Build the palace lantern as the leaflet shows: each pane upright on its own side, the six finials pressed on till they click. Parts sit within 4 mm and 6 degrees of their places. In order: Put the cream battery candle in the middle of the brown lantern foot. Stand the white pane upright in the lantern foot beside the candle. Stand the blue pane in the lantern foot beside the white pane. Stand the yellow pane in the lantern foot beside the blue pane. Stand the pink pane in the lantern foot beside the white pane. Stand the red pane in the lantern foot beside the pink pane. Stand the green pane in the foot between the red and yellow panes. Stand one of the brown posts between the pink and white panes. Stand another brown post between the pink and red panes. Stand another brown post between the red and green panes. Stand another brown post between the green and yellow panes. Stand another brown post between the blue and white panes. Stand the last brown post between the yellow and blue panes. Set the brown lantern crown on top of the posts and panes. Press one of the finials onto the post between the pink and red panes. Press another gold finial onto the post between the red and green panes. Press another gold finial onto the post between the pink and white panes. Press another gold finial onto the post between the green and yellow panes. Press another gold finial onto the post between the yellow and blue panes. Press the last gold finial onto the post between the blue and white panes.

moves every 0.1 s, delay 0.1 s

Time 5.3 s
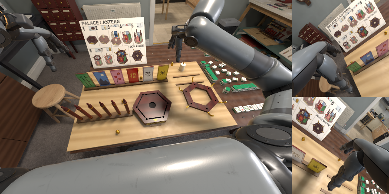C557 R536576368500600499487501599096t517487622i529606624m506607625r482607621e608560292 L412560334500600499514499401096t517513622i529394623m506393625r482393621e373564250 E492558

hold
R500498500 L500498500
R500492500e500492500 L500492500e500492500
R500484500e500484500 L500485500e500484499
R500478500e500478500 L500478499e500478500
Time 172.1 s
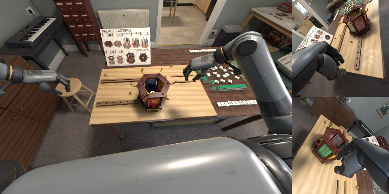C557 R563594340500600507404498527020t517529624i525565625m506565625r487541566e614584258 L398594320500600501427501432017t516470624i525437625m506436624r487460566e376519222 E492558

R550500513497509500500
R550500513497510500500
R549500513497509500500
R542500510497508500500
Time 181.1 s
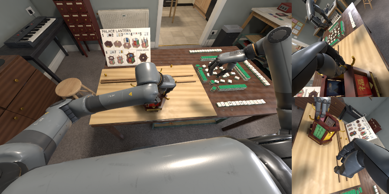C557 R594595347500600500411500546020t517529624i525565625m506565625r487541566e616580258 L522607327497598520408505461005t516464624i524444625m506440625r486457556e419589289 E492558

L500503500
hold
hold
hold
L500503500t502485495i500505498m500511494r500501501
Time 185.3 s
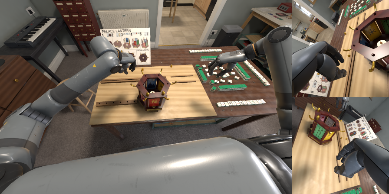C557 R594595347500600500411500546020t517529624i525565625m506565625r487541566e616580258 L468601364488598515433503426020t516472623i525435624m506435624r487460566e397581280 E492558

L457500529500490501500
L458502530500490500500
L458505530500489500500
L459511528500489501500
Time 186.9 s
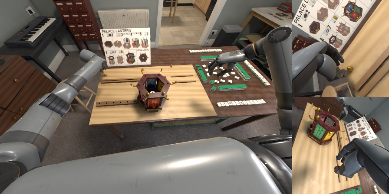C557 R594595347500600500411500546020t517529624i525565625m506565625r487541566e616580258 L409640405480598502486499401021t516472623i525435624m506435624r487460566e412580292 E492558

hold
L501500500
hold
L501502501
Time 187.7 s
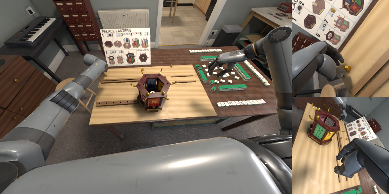C557 R594595347500600500411500546020t517529624i525565625m506565625r487541566e616580258 L410649407479598502488500401021t516472623i525435624m506435624r487460566e420580295 E492558

L500514500t500495500i500503500m500505500
L500506500i500503500m500505500
Lt500496500i500504500m500505500
Lt500501500i500504500m500499500
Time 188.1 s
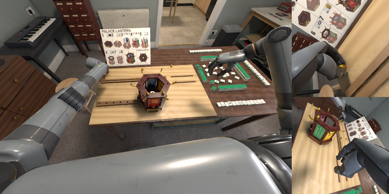C557 R594595347500600500411500546020t517529624i525565625m506565625r487541566e616580258 L410652407479598503488500401013t516468624i525438624m506439625r487460566e425579297 E492558

Lm500499500
Lt500499499i500500501m500501499
Lt501493499i500500499m500505499
L500499499t501488497i500503499m500506498r500500497
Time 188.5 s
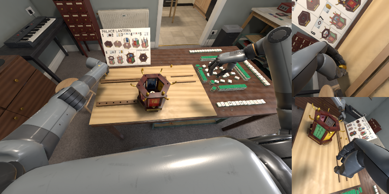C557 R594595347500600500411500546020t517529624i525565625m506565625r487541566e616580258 L410653407479598503488500401013t516468623i525439625m506439625r487460566e425580297 E492558

L500494499
L500488500t501491498r500500497
L499483500i500504499m500506498r500500497
L500483500r500500497
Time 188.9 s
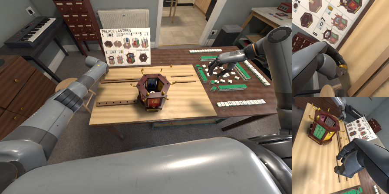C557 R594595347500600500411500546020t517529624i525565625m506565625r487541566e616580258 L410648407479598503488500401011t517467624i525440625m506439625r487460563e420580295 E492558

L500490500
L500496500t501491497m500506497r500500497
Lt500490497
Lm500507497r500499497
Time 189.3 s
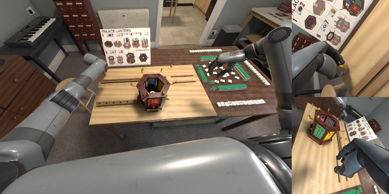C557 R594595347500600500411500546020t517529624i525565625m506565625r487541566e616580258 L409646407479598503488500401011t517467623i525440625m506439625r487460559e418580294 E492558

L502499499i500504498
L511494492t501490497r500499499e484506490
L520488484t501489497r500499499
L528484476i500504499r500498499
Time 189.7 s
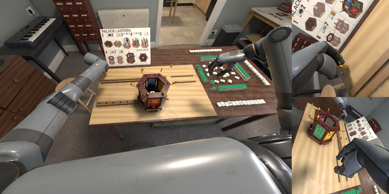C557 R594595347500600500411500546020t517529624i525565625m506565625r487541566e616580258 L414643403479598503488500401010t517466623i525440624m506439625r487458557e412583290 E492558

L534479472t501488496i500505499m500508497
L537478470
L538478470
L537479470
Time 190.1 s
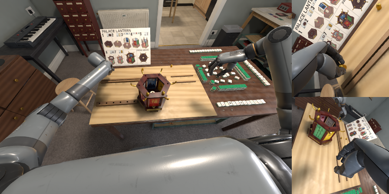C557 R594594347500600500411500546020t517529624i525565625m506565625r487541566e616580258 L429634391479598503488501401010t517466623i525440624m506439625r486457556e405588282 E492558

L538478470
L537478470498500500500
L537478471e500502498
L538478471e502501500
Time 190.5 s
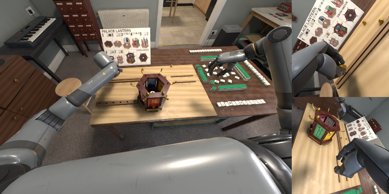C557 R594594347500600500411500546020t517529624i525565625m506565625r487541566e616580258 L445624378479598502488500401010t517466623i525440624m506439625r486457556e404590278 E492558

L538478471
L538479470
L538479470499500501500
L538478470
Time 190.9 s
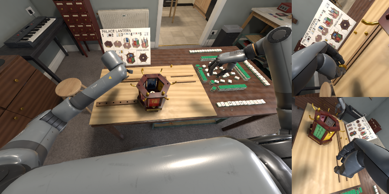C557 R594595347500600500411500546020t517529624i525565625m506565625r487541566e616580258 L461615366479598502488500401010t517466623i525440624m506439625r486457556e407592279 E492558

L538477471
L538478471
L538478471
L538479471
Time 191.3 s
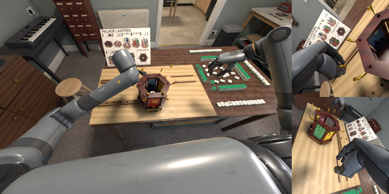C557 R594595347500600500411500546020t517529624i525565625m506565625r487541566e616580258 L477606353478598502488499401010t517466623i525440624m506439625r486457556e414593283 E492558

L535482472e522497514
L525497480
L514510489499500500500
L505511496
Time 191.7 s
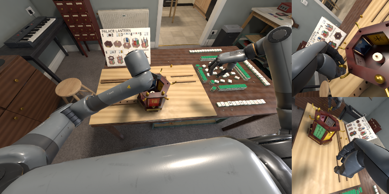C557 R594595347500600500411500546020t517529624i525565625m506565625r487541566e616580258 L488603344478598502488499401010t517466623i525440624m506439625r486457556e420593286 E492558

hold
L500501500
hold
hold
L500502501499500501500
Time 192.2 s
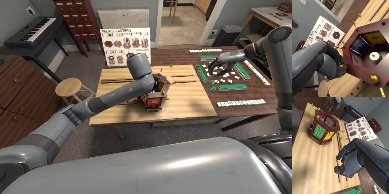C557 R594594347500600500411500546020t517529624i525565625m506565625r487541566e616580258 L489605344478598501488498401010t517466623i525440624m506439625r486457556e421594286 E492558

L500504501t500489497m500509496
L500505501
L500506500
L500506500
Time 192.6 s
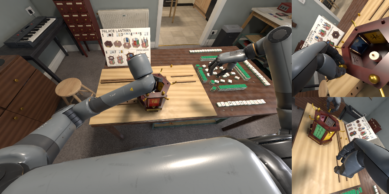C557 R594594347500600500411500546020t517529624i525565625m506565625r487541566e616580258 L489607344477597500488497401010t516467623i525441624m506439625r486457556e421594285 E492558

L500505500
L500503500
hold
hold
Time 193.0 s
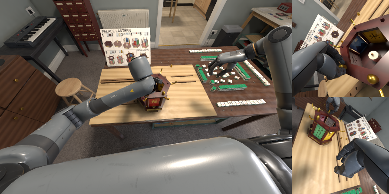C557 R594594347500600500411500546020t517529624i525565625m506565625r487541566e616580258 L489608344477597500488497401010t516467623i525441624m506439625r486457556e421595285 E492558

hold
L500503500t502480493i499508497m500512494r500501501
L500507500t503469487i499513495m500517491
L499508500t503469486m500518491
L499509499t504469486i499513495m500518491r500499500
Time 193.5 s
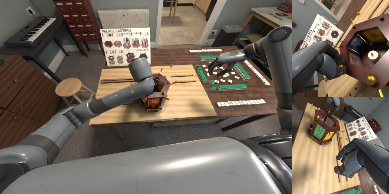C557 R594594347500600500411500546020t517529624i525565625m506565625r487541566e616580258 L489610345477597501488498401009t516466623i525441624m506440624r487458557e420595284 E492558

L500511499
L500512500
L499512500
L498511500t505469485i499514494m500517492
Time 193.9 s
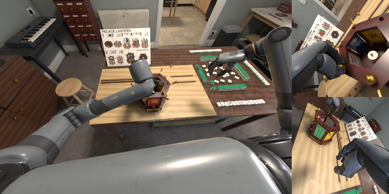C557 R594594348500600500411500546020t517529624i525565625m506565625r487541566e616580259 L489610345477597502488499401008t516465623i525442624m506439624r486457557e420595285 E492558

L498506500
L498501500
L499496500
L500493500
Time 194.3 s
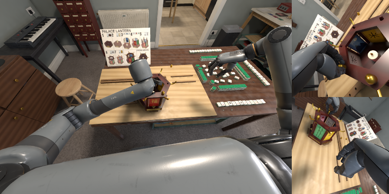C557 R594595347500600500411500546020t517529624i525565625m506565625r487541566e616580258 L489610344477597501488498401008t516465623i525442624m506439624r486457557e420595284 E492558

L500494500500501500500
L500496499
hold
hold
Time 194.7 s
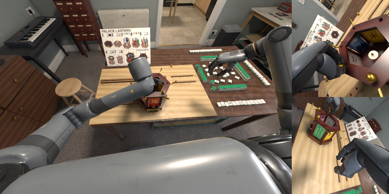C557 R594594347500600500411500546020t517529624i525565625m506565625r487541566e616580258 L489608344477597501487498401008t516465623i525441624m506439624r486457557e420595285 E492558

L500502500t503476491i499511496m500513495
L500504500t501492498i500504499m500505499
Lt500501500i500499500m500499500
L500501500t500501500i500499500
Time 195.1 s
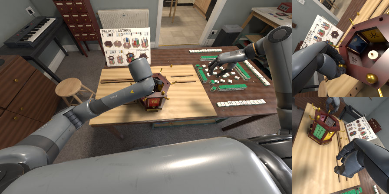C557 R594594347500600500411500546020t517529624i525565625m506565625r487541566e616580258 L489609344477597501487498401010t516466623i525441624m506439625r486457557e420595284 E492558

Lt500501499i500498499m500498499
L500499500t500501500i500498500m500498500
L500491499t500502500i500497500m500497500
L500482499t500502500
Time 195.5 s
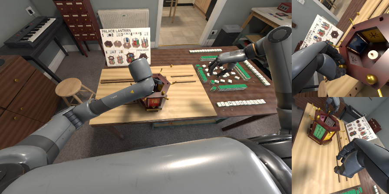C557 R594594347500600500411500546020t517529624i525565625m506565625r487541566e616580258 L489609344477597501487498401015t516469623i525438624m506436625r486457557e421595285 E492558

L500473500t500502500m500499500r500501503
L500467500t500502500r500501505
L500470499i500499500r500501505e505487512
L500476500r500501505
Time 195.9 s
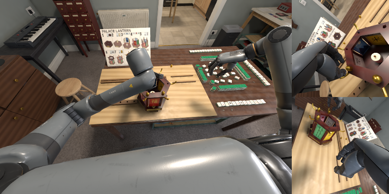C557 R594594347500600500411500546020t517529624i525565625m506565625r487541566e616580258 L489597344477597501487498401019t516471623i525436624m506435625r487458561e423591289 E492558

L499487500r500501504
Lr500501504
Lr500501502
hold
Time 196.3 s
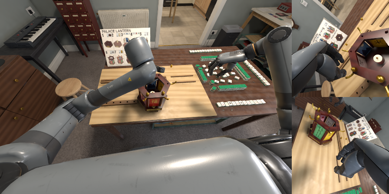C557 R594595347500600500411500546020t517529624i525565625m506565625r487541566e616580258 L489593344477597501487498401020t516471623i525436624m506435625r487460566e424589290 E492558

B500500501
B500500510
B500500527
R498500501 L498499500 B500500547
R497500501500499500500 L497500501500499500500 B500500559
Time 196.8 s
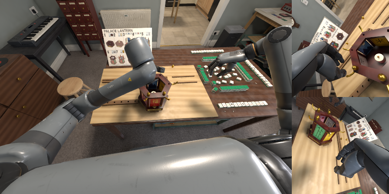C557 R593595348500600500411499546020t517529624i525565625m506565625r487541566e615580261 L489593344477597501487498401020t516471623i525436624m506435625r487460566e422589289 E492558

R497499501 L497500501 B500500561
B500500555
B500500542
B500500523
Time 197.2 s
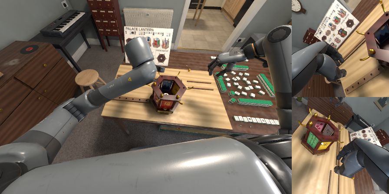C557 R593595348500600500411500545020t517529624i525565625m506565625r487541566e616580260 L489593344477597500488498401020t516471623i525436624m506435625r487460566e423589289 E492558

R502500499
R503500499 L502500500
R502500499
hold
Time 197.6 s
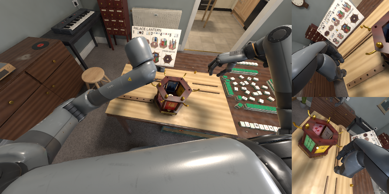C557 R594595348500600500411500545020t517529624i525565625m506565625r487541566e616580258 L489593344477597500488498401020t516471623i525436624m506435625r487460566e424589291 E492558

hold
hold
hold
hold
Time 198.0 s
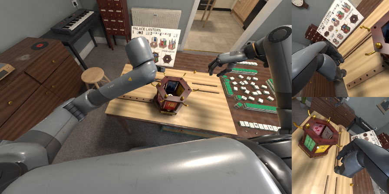C557 R594595347500600500411500545020t517529624i525565625m506565625r487541566e616580258 L489593344477597500488498401020t516471623i525436624m506435625r487460566e424589291 E492558

E491500
E469500
E442500
E427500
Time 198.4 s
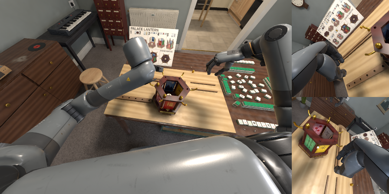C557 R586595354500600500408500539020t517529624i525565625m506565625r487541566e614580266 L481593344477597499495498400020t516471623i525436624m506435625r487460566e420589286 E488558

E434500
hold
hold
hold
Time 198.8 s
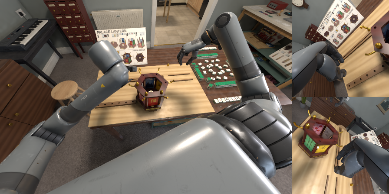C557 R553595372500600500401499514020t517529624i525565625m506565625r487541566e602580294 L454593336478597493520498402020t516471623i525436624m506435625r487460566e410589264 E473558

hold
hold
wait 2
R490506506501502500500t500499500 L488500492500503499500
R479513514502504499500 L475500483500506498500
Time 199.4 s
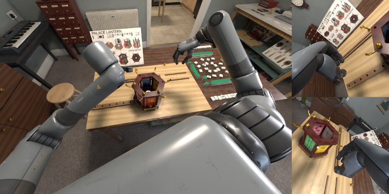C557 R550595373500600500401499514020t517529624i525565625m506565625r487541566e601580296 L452593335478597493521498402020t516471623i525435624m506435625r487460566e408590261 E473558

R469517519502505499500 L463501475500509497500
R464520523503506499500 L457502471500511496500
R462523525503506499500 L455502470500511496500
R462523525504506499500 L456501470499511496500
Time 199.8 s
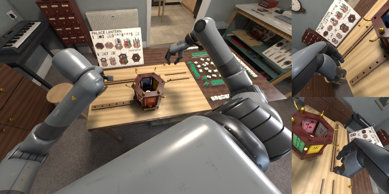C557 R538603382502600503402501521021t517528624i525565625m506565625r487541566e595582304 L437593324482598496506497400020t516471623i525435624m506435625r487460566e396595242 E473558

R463523525504507500500 L457501470499511496500
R462523525504507500500 L456501470500511497500
R462523525504506499500 L455501470500511497500
R462523525504506499500 L455501470499510496500
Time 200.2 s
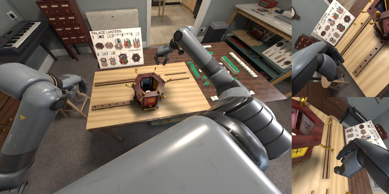C557 R522613393503600507405501530021t517528624i525565625m506565625r487541566e585585312 L418594312487599499489497401020t516471623i525435624m506435625r487460566e391596219 E473558

R462523525504507499500 L456502471499510496500
R462523525504507499500 L456502471499511497500
R462524525504506499500 L455501470500511497500
R462524525504506500500 L455501470500511496500e506502478
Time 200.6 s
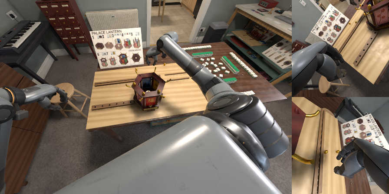C557 R506623404506599511408502539021t517528624i525565625m506565625r487541566e571588319 L399594299492600500473498404020t516471623i525435624m506435625r487460566e392597202 E473558

R462523525504507500500 L456501470499511496500e504501485
R462523525504507499500 L457502471499510497500e501497490
R462523525504507499500 L462502475499509497500
R463522524504506499500 L470501480499508497500e494490492
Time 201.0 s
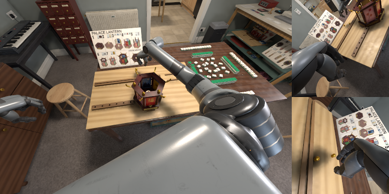C557 R490634415509599514412501548021t517528624i525565625m506565625r487541566e553588325 L380595286498600501458500409020t516471623i525435624m506435625r487460566e393597197 E473558

R467520521503505499500 L483500489e493490493
R474515517503504499500 L494500496
R486509510502503500500
R496503504
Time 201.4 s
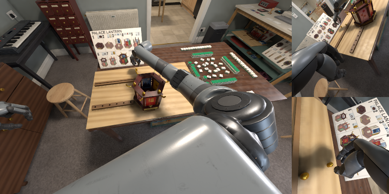C557 R477641423512598517416501554021t517528624i525565625m506565625r487541566e537585328 L374595282500600501453501412020t516471623i525435624m506435625r487460566e392594195 E473558

hold
R500500499501500500500
hold
R500500500
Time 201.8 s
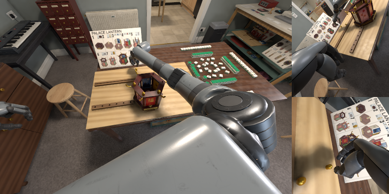C557 R477642424512598518416500554021t517528624i525565625m506565625r487541566e537585328 L374595282500600500453500411020t516471623i525435624m506435625r487460566e392594195 E473558

R500501500
R502511500
R503522500
R502525500
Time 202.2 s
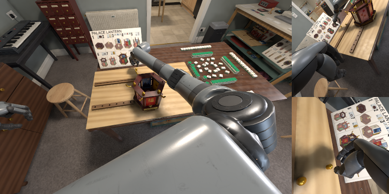C557 R477645424512598518416500554021t517528624i525565625m506565625r487541566e536586327 L374595282500600500453500411020t516471623i525435624m506435625r487460566e392594195 E473558

R500521500t500504500i500495500m500497500
R500513500t500506500i499493500m500494500
R501506500t500506500i499493500
Rt500506500i499494500m500494500
